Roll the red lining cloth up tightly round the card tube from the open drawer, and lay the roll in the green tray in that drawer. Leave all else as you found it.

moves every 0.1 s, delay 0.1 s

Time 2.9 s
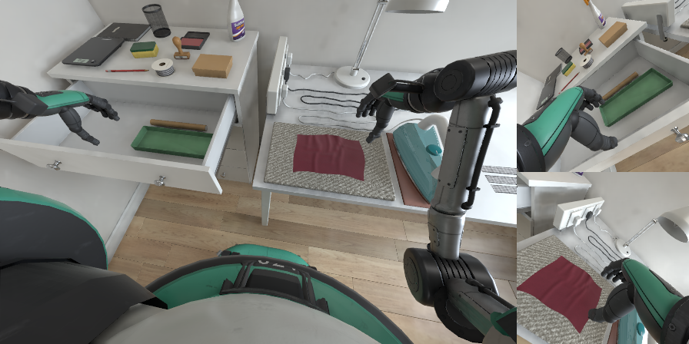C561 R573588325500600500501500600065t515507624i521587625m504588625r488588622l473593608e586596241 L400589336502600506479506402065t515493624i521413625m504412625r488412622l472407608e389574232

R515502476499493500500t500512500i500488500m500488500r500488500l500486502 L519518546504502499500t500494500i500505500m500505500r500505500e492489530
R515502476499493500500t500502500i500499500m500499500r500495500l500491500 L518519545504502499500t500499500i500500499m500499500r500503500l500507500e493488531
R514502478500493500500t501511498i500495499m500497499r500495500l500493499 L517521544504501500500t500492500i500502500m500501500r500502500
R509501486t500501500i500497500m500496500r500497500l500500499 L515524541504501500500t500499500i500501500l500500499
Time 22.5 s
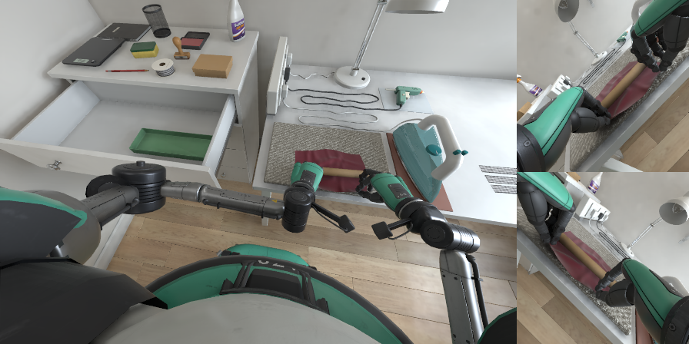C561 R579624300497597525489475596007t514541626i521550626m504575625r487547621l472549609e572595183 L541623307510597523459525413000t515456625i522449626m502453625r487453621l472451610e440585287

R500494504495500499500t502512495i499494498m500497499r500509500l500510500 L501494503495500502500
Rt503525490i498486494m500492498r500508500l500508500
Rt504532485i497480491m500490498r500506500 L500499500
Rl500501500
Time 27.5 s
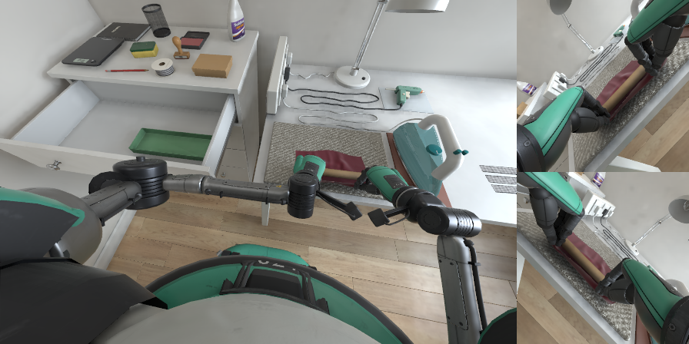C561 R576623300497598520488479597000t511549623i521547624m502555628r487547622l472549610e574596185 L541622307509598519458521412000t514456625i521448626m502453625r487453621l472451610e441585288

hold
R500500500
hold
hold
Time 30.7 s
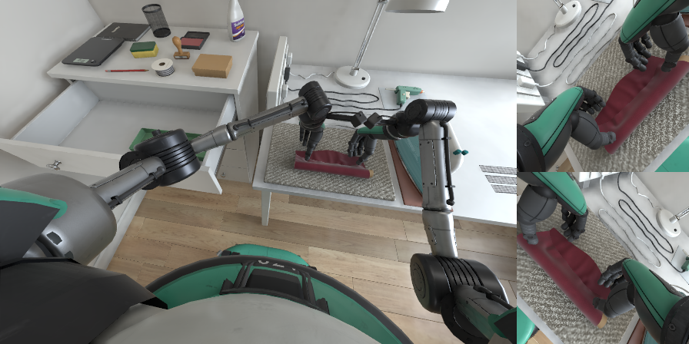C561 R581622327495595470487529595031t516523624i521569626m504570625r488570621l472571609e587596240 L545621334495595471458471414060t515491625i521415625m504416625r487418622l472413610e457574297

R501492505511500498500t499501500 L499490504512500498500t500501500r500496500e490497503
R499486501514500498500t500501500m500499500 L497483502513500498500
R495486496516501498500 L490480497513500498500
R489491490516501499500e489511468 L479480491510500498500
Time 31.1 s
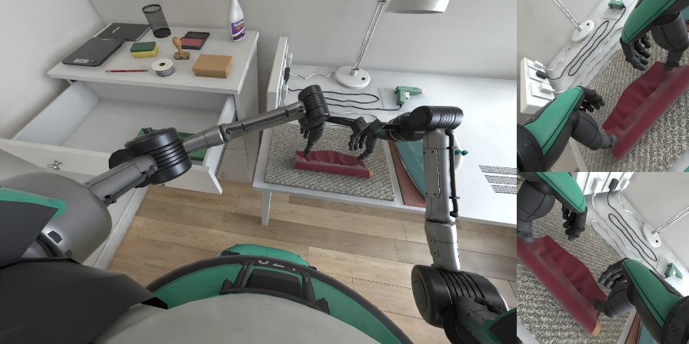C561 R581618329498599490489510599031t515524624i521570626m504570625r488571621l472573609e586598233 L543615336498599489457490410062t515492625i521415626m504414625r487414622l473412609e451574297

R484497485516502500500 L469482487506500499500
R480501482515502500500 L464483485504500500500
R478503480515502500500 L462483484503500500500
R477505480515502501500 L462483484503500500500
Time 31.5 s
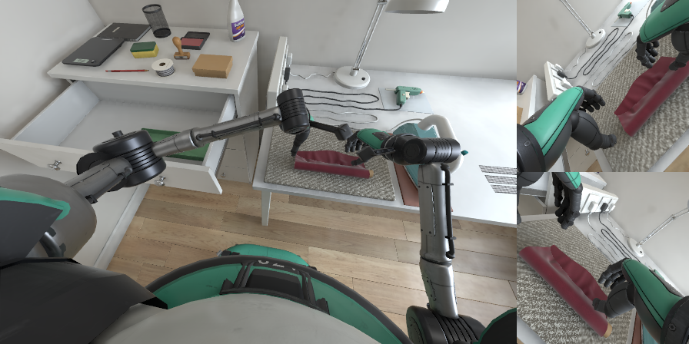C561 R573617323498599514491486599031t515524624i521570626m504570625r488571621l472573609e579602214 L529607330500600498457498410062t515492625i521415626m504414625r487414622l473412609e435574296

R478505480515502501500 L469487486502500500500
R478505480515502501500 L484493493501500500500
R478505480516502500500e484489452
R479506481516502500500e490484454 Le500497503
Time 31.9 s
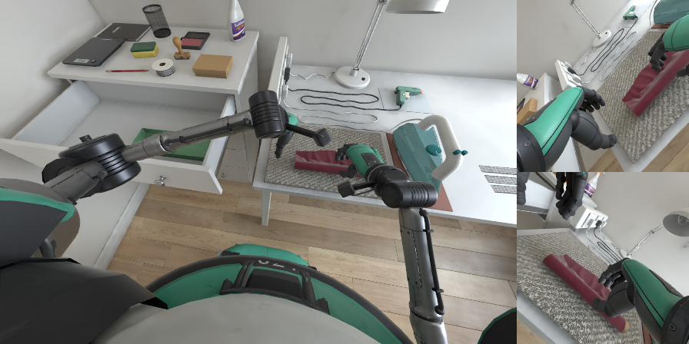C561 R564619316498594534494466594031t515524624i521570626m504570625r488571621l472573609e571601198 L521604326501600501457501410062t515492625i521415626m504414625r487414622l473412609e427573294

R482505484512502501500e492486466
R490502491506501501500
R497501498
hold
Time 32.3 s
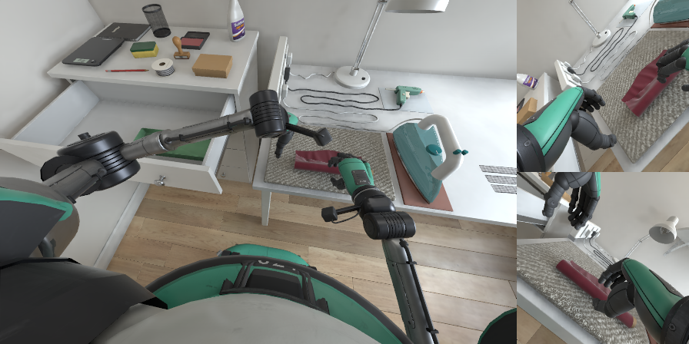C561 R558620311498588547497453588031t515524624i521570626m504570625r488571621l472573609e568596184 L521604326500600500457500410062t515492625i521415626m504414625r487414622l473412609e427573294

hold
Rt503501500i500503500m500501500
Rt525511499i501522500m500511503r499504501
Rt546532487i503546492m500538503r498517502l497509500
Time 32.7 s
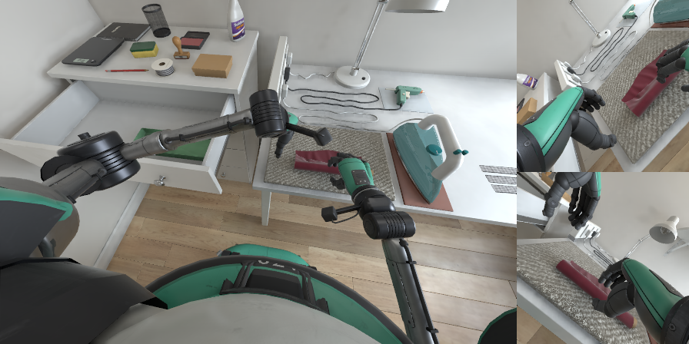C561 R558620311498588547497453588034t522526625i521576626m504573626r488571622l472573609e568596184 L521604326500600500457500410062t515492625i521415626m504414625r487414622l473412609e427572294

Rt548551471i505562476m500566489r496549495l493524496
Rt524560458i504545477m500565477r496561482l490541484
Rt496551461i502523484m500542475r497552474l492538479
Rt487530476i501509492m500518485l496521485
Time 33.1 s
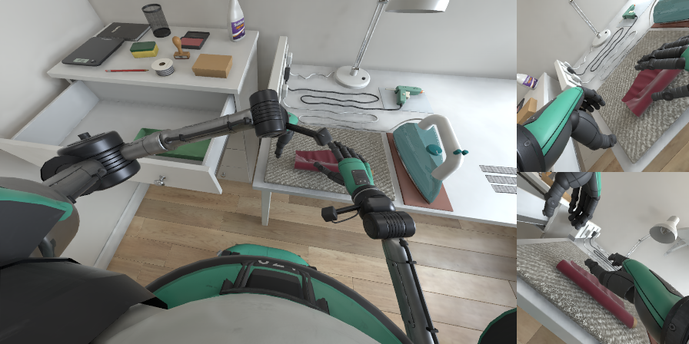C561 R558620311498588547496453588037t568590584i526637604m504646609r483634607l462613596e568596184 L521604326500600500457500410062t515492625i521415626m504414625r487414622l473412609e427573294

Rt490513490i501506493m501507493l499507493
Rt494505498l499502497
Rt502496501m500501499r500501499l499504495
Rt503498498i500501499
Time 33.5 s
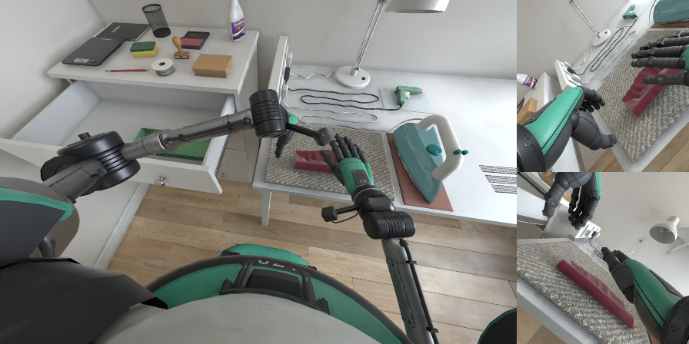C561 R558620311498588547496453588030t557603575i527643597m505653602r483644598l461621587e568596184 L521604326500600500457500410062t515492625i521415626m504414625r487414622l473412609e427573294

Rt503497497
Rt509495496
Rt511493498
Rt515491498
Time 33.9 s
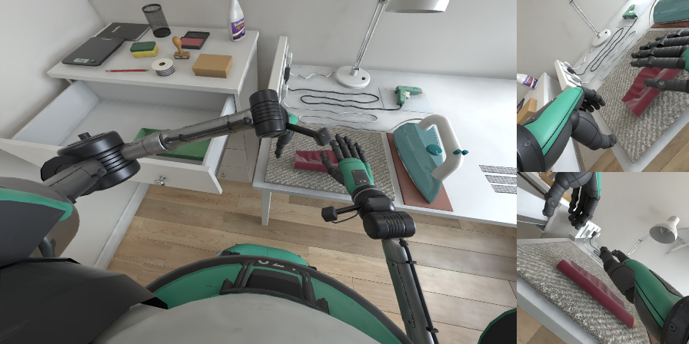C561 R558620311498588547496453588037t566597571i527643597m504654602r483645597l460623585e568596184 L521604326500600500457500410062t515492625i521415626m504414625r487414622l473412609e427573294

Rt517489497
Rt517488496
Rt517487496
Rt516486495
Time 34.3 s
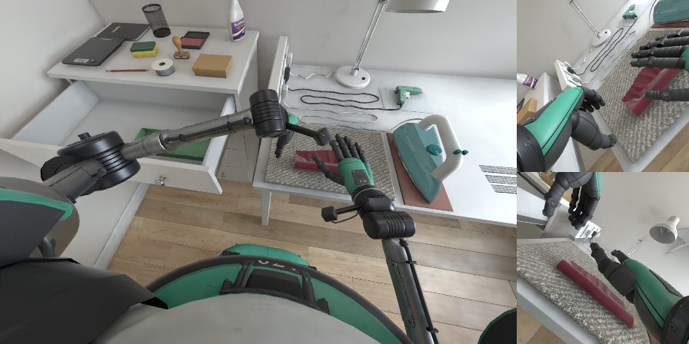C561 R558620311498588547496453588050t587583567i527643597m504654602r483645597l460623585e568596184 L521604326500600500457500410062t515492625i521415626m504414625r487414622l473412609e427573294

Rt514486495
Rt511487495
Rt509488496
R500508500t508489496
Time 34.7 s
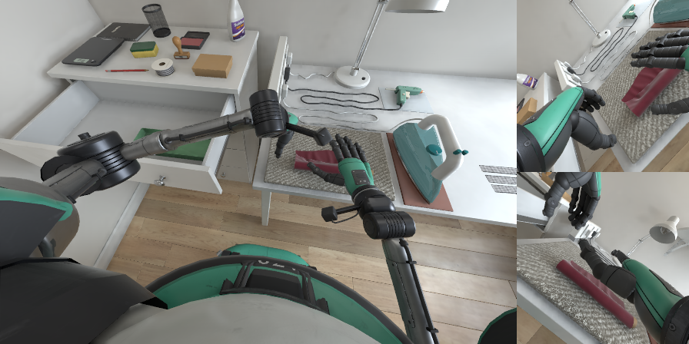C561 R558620311498588547496453588067t602567561i527643597m504654602r483645597l460623585e568596184 L521604326500600500457500410062t515492625i521415626m504414625r487414622l473412609e427573294

R500527500t506491497
R500541500t504493497
R500544500t502495498
R500537501t503494497
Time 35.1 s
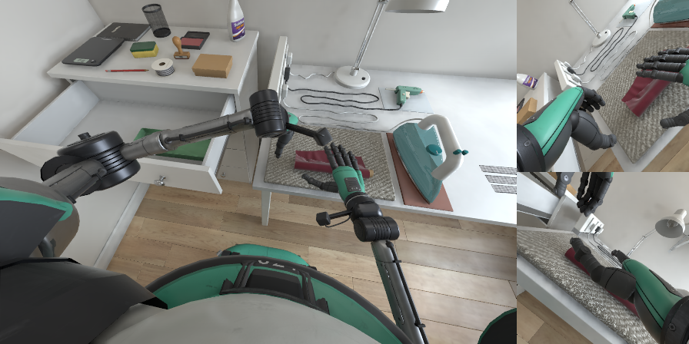C561 R558635311498588547496453588076t609557558i527643597m504654602r483645597l460623585e567596184 L521604326500600500457500410062t515492625i521415626m504414625r487414622l473412609e427573294

R500524500t504492496
R500513499t504491496
R500506500t504492496
R500502500t504491495
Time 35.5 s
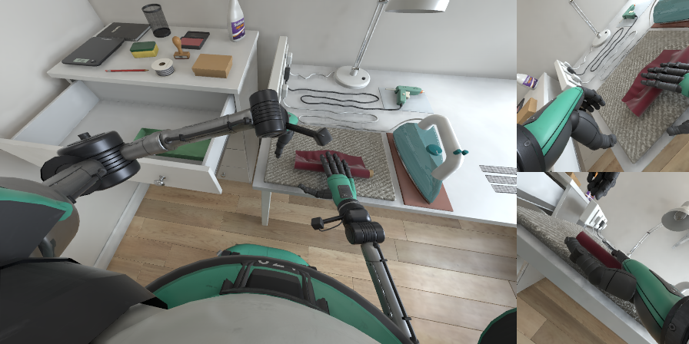C561 R558642311498588547496453588086t613548553i527643597m504654602r483645597l460623585e567597185 L521604326500600500457500410062t515492625i521415626m504414625r487414622l473412609e427573294

R500501500t504491494
Rt503493495
Rt502495496
Rt501498497
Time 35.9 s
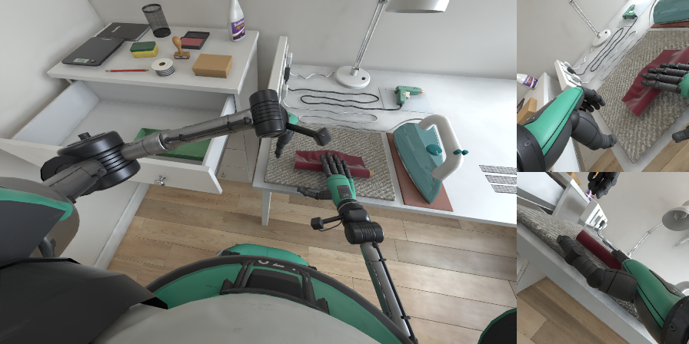C561 R558643311498588547496453588095t617539547i527643597m504654602r483645597l460623585e567597185 L521604326500600500457500410062t515492625i521415626m504414625r487414622l473412609e427573294

R500500500t501499497
R500501500
R500502500t500501498
Rt500501498
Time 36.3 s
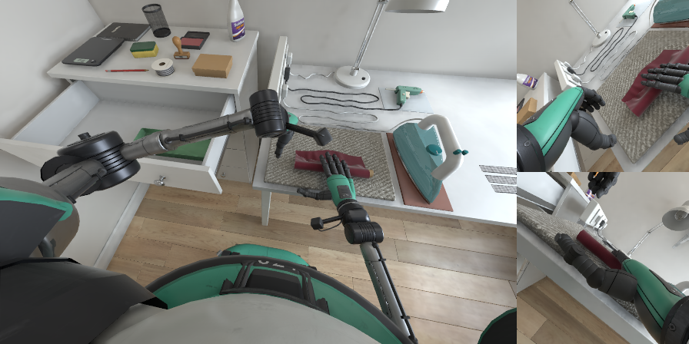C561 R558643311498588547496453588095t618538544i527643597m504654602r483645597l460623584e567597185 L521604326500600500457500410062t515492625i521415626m504414625r487414622l473412609e427573294

Rt500501498
Rt500501498
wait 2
R500502500
Rt500499500
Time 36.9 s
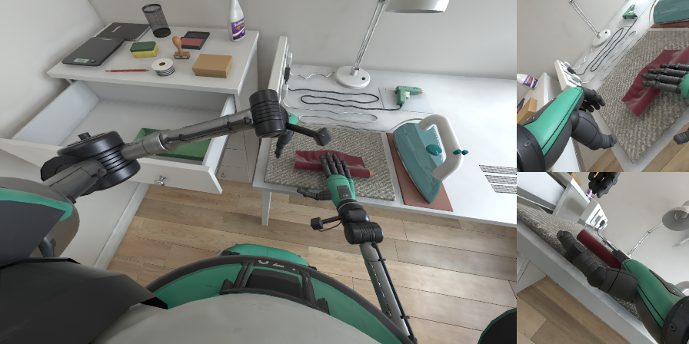C561 R558643311498588547496453588094t618539542i527643597m504654602r483645597l460624584e567597185 L521604326500600500457500410062t515492625i521415626m504414625r487414622l473412609e427573294

R499502500 L500500500
hold
hold
hold
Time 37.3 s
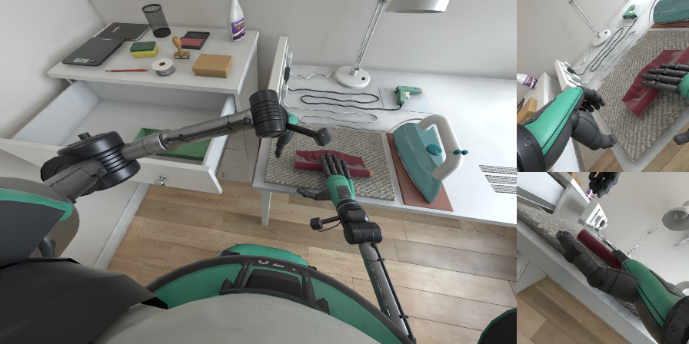C561 R558644311498588547496453588095t618539541i527644596m504654602r483645597l460624584e566597185 L521604326500600500457500410062t515492625i521415626m504414625r487414622l473412609e427573294

R499501494
R499501488
R498502486
R498502487
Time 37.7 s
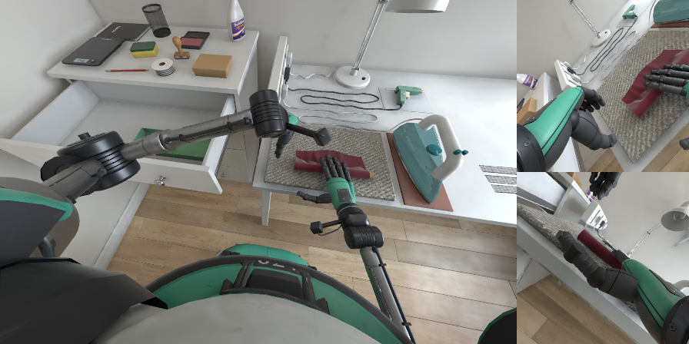C561 R558643308498588548496452588095t618539541i527644596m504654602r483645597l460624583e566595182 L521604326500600500457500410062t515492625i521415626m504414625r487414622l473412609e427573294

R499502492t500500501
hold
Rt500501500
Rt500501499
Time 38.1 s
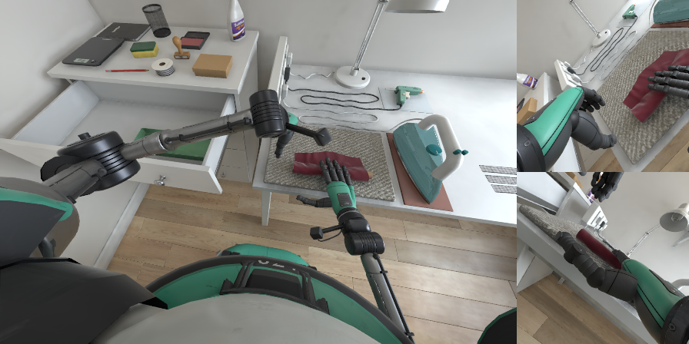C561 R557643306499588548496452588095t618539542i527644595m504654602r483645597l460625582e565594180 L521604326500600500457500410062t515492625i521415626m504414625r487414622l473412609e427573294

R500503499l500498503
hold
hold
Rt500499501
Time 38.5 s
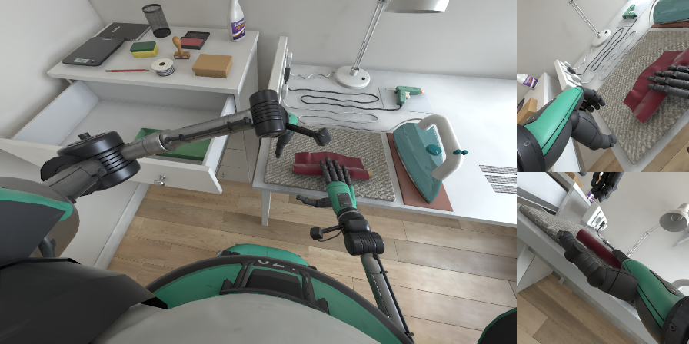C561 R557643306499588548496452588095t618539541i527644595m504654602r483645597l460626582e565594180 L521604326500600500457500410062t515492625i521415626m504414625r487414622l473412609e427573294

hold
hold
hold
hold
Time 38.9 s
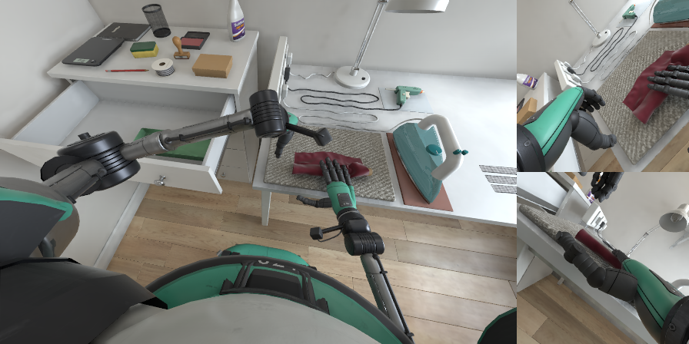C561 R557643306499588548496452588096t618539542i527644595m504654602r483645597l460626581e565594180 L521604326500600500457500410062t515492625i521415626m504414625r487414622l473412609e427573294

hold
hold
hold
hold
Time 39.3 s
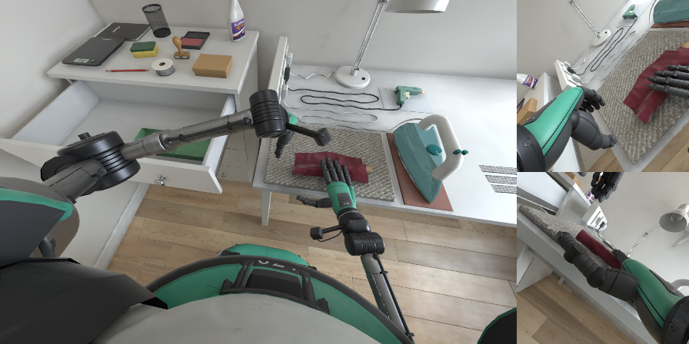C561 R557643306499588548496452588096t618539542i527644595m504654601r483646596l460626582e565594180 L521604326500600500457500410062t515492625i521415626m504414625r487414622l473412609e427573294

hold
hold
hold
hold
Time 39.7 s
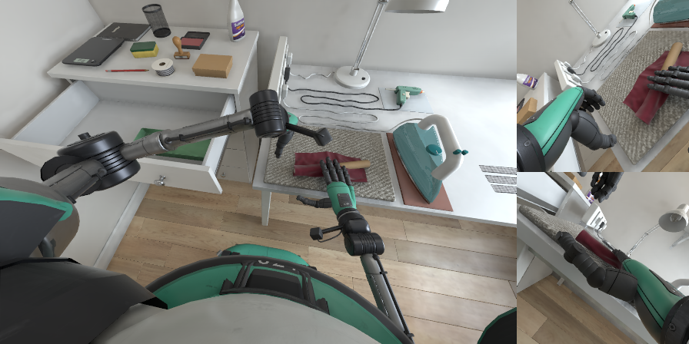C561 R557643306498587548496451587096t618539542i527645594m504655600r482647595l460624585e565594180 L521604326500600500457500410062t515492625i521415626m504414625r487414622l473412609e427573294

hold
hold
hold
hold
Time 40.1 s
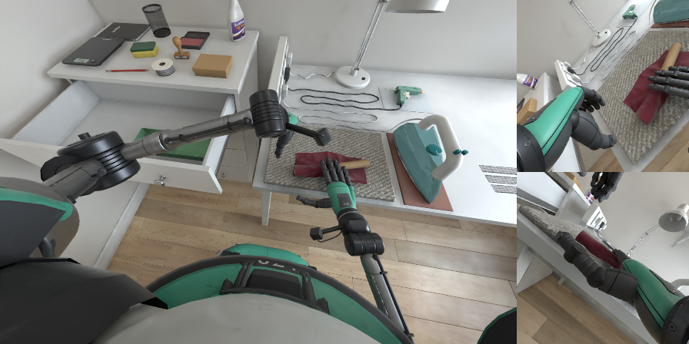C561 R557643306498587548497452587096t618539542i527645594m504656600r482647595l460623585e565594180 L521604326500600500457500410062t515492625i521415626m504414625r487414622l473412609e427573294

hold
hold
hold
hold
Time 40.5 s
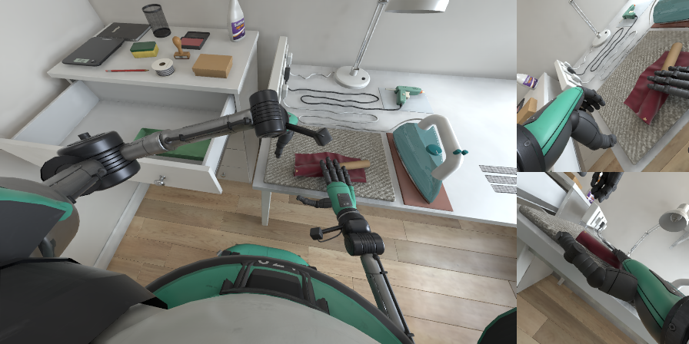C561 R557643306498588548497452588096t618539542i527645594m504656599r483647595l460624585e565594180 L521604326500600500457500410062t515492625i521415626m504414625r487414622l473412609e427573294

hold
hold
R500501501
hold
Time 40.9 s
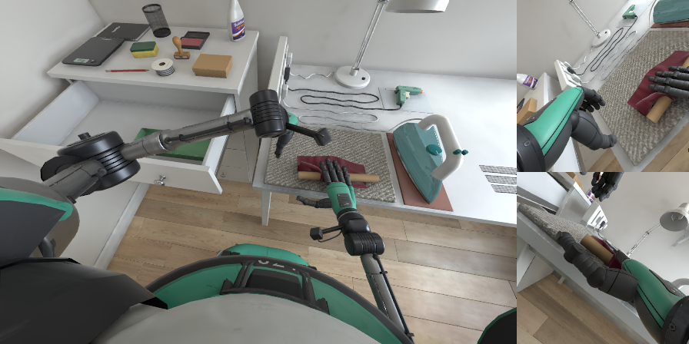C561 R557644306499588548496452588095t618539542i527644596m504654602r483645597l460625583e565594180 L521604326500600500457500410062t515492625i521415626m504414625r487414622l473412609e427573294

hold
hold
hold
hold
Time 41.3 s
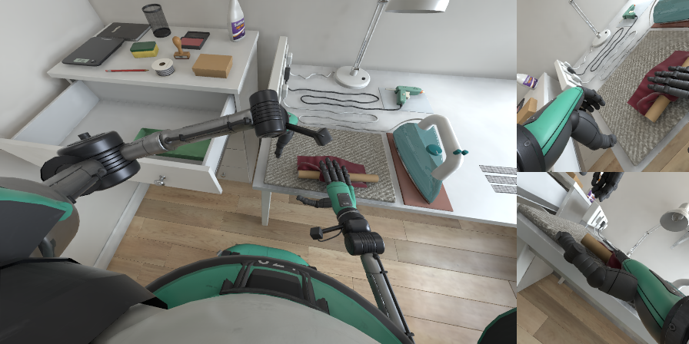C561 R557643306499588547496453588095t618539542i527644596m504654601r483645597l460624584e566594180 L521604326500600500457500410062t515492625i521415626m504414625r487414622l473412609e427573294

hold
hold
hold
hold
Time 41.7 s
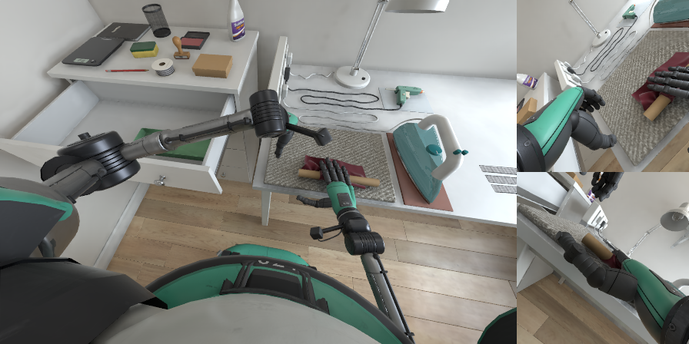C561 R557643306498588547496453588095t618539542i527644596m504654602r483645597l460624584e566594180 L521604326500600500457500410062t515492625i521415626m504414625r487414622l473412609e427573294

R500501500
R500494500
R501486499
R503479499
